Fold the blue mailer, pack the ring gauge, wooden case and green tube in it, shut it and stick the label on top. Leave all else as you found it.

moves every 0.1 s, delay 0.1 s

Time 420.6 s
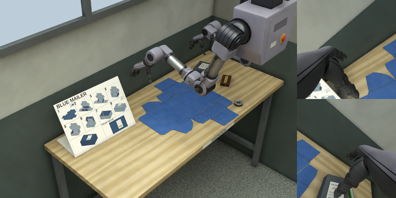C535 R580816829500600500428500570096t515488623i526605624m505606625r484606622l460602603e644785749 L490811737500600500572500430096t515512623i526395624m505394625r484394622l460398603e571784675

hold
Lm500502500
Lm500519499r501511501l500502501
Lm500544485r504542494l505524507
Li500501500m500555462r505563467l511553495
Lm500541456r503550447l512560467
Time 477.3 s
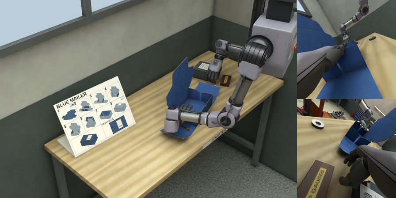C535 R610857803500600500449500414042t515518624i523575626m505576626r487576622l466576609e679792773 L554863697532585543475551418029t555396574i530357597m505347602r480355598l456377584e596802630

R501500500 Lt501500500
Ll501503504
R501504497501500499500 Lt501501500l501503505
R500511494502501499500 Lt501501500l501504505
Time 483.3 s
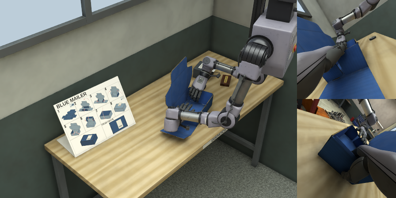C535 R576859754482598502456494410025t515535623i523575625m505574625r487572621l467571609e656803730 L553862697531585543474551418029t556396574i530357597m505347602r480355598l456379586e596802629

Rt504522491r500496499l500498500
Rm500493498r500496499 Lt501500500
Rr500496499
Lt501500500l501500500
R500499498501500503500 Lt499500500
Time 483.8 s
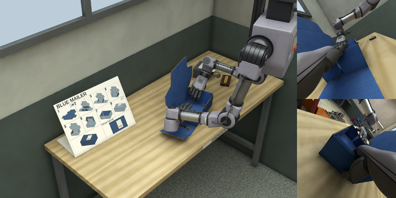C535 R576859754482598502456494410021t515537622i523574625m505572625r487570621l467570609e656803730 L553862697531585543474551418030t557397575i530357597m505347602r480355598l456379586e596802629

R501500499505499509500
R503501500507498514500 L501501500499500500500
R504502501507498515500t504520492i499487497m500493498r500496499
R504502502507498513500t503520492i499486497m500492498l500498500 Lt499499500
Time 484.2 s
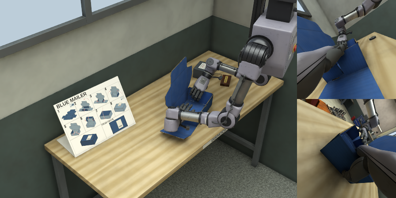C535 R576859754468594509459495409020t515538622i523574625m505572625r487569621l467570609e661803727 L553862697531585542474550417029t556396575i530357597m505347602r480355598l456379586e597802630

R503502503506498511500
R502502502504499509500
R502503502503499506500t503520492i499485497
R502504501502499503500 Lt501500500
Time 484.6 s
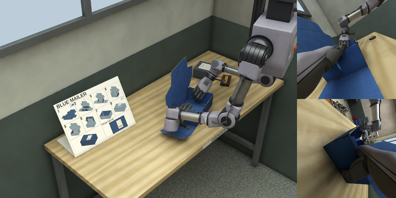C535 R576860755454587515462496408019t516538622i523574625m505571625r487568621l467569609e669804725 L553862697531585542474550417029t555396574i530357597m505347602r480355598l456379585e597802630

R502508501 Ll500500501
R502511501
R502514501t502523490i499486497r500499500
R502515501
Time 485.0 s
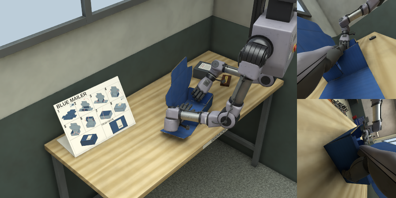C535 R576860755454587516461496408018t516539622i523573625m505570624r487567620l467569609e669804724 L553862697530585542474550418029t556396574i530357597m505347602r480355598l455377584e597801630

hold
hold
hold
R501506501493500502500 Ll501502502
R500498501485501501500
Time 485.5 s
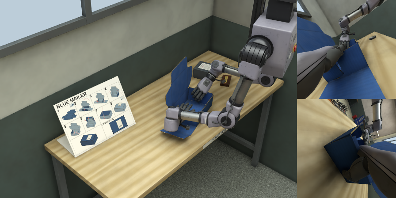C535 R576860755455588515460496408017t515539622i523572625m505570624r487567621l467569609e669804726 L553862697530585543474550418029t556396574i530357597m505347602r480355598l455377584e597802629

R500498502482499500500
R500499503481497500500 Lt499500500
R500499503481497500500
R501500503484498501500
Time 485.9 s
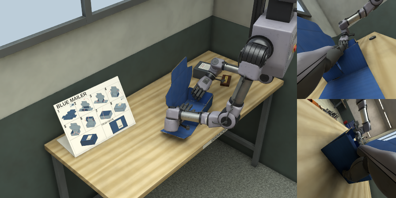C535 R576860755456590493460474412016t513539622i523571625m505570625r487570621l467569609e669804739 L553862697530585542474550418029t555396574i530357597m505347602r480355598l456378585e597802629

R501500502491500504500t506522490i499490498r500495499l500498500
R502500501498501507500 Lt499499500
R502501499502501506500
R502501498506501505500 Lt500499500
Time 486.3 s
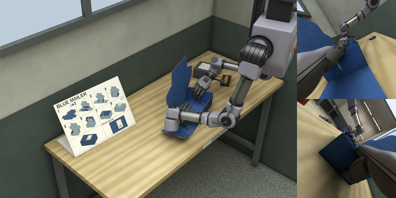C535 R576859756452587487461466415017t513537623i522569625m505569625r487569622l467570610e671803741 L553862697530585542474550418029t555396574i530357597m505347602r480355598l456378585e597802629

R502502496510500503500t506525488i499493498m500496498
R501502495513499502500 Lt501500500
R501502495515499500500 Lt499500500
R500502495516499499500t504524490i499490498m500495499r500496499l500498500 Lt500500501
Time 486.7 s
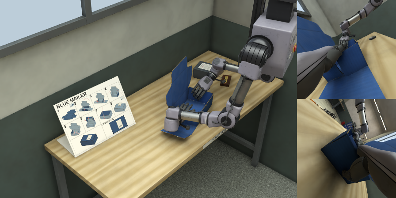C535 R576860756450587499461477411015t515539622i522569624m505569624r487568621l467568609e672804735 L553862697531585542474550418029t556396574i530357597m505347602r480355598l456378585e597802630

R500503495513499499500t503523490
R500504496509499499500m500495499r500497499
R500508496506500500500i499488497m500494499r500497499l500499500 Ll501500500
R501511496t502522490 Lt499499500
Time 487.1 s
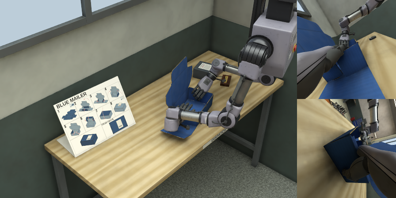C535 R576859756453587514463495407012t516541622i522569624m505567624r488565621l468567609e669804726 L553862697531585542474550418029t556396575i530357597m505347602r480355598l456378585e597802630

R501514497r500499500
R501516497t502523489 Ll500500501
R501517497
hold
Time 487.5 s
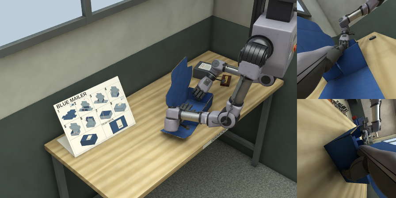C535 R576860756454587516461496408011t516541623i522567624m505566624r488564620l468566609e669804725 L553862698531585542474550418029t556396574i530357597m505347602r480355598l455377584e597801630

Lt501500500l501501501
Ll501502502
Ll501502503
Lt499500500
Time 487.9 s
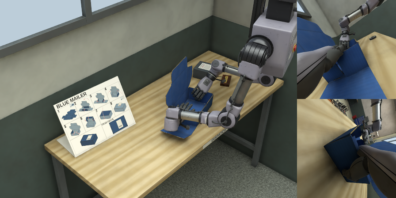C535 R576860756454587516461496408011t515541622i522567624m505566624r488564620l468566609e669804725 L553861698530585543473551418029t556396574i530357597m505347602r480355598l456377585e597802629

Lt499500500l501502502
R501514498499499502500 Ll501501501
R501507498493500501500
R500500499487501500500 Lt499500500l501501501
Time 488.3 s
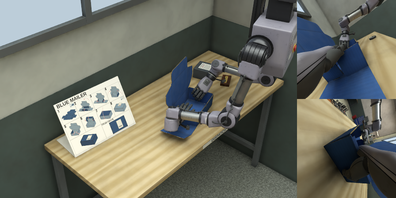C535 R577860756455588514460494408011t515541622i522567624m505566624r488565621l468566609e669804727 L553862697530585543474550418029t555396574i530357597m505347602r480355598l456378585e597802629

R500499500482500500500 Lt499499500
R499500501481498500500 Lt501500500
R499500502483497500500 Lt500499500
R500500502485498501500t505522490r500496499l500497499 Lt501500500
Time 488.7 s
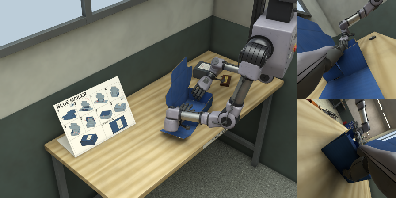C535 R577860755456590493460473412011t513541622i522567624m505567625r487567621l468568610e669804739 L553862697531585542474550418029t555396574i530357597m505347602r480355598l456379586e597802629

R500501501490500504500 Lt501500500
R501502500497501507500t507525488i499493498m500496498r500497499l500497500
R502502499502501506500 Lt499500500
R502502498505500505500 Lt501501500
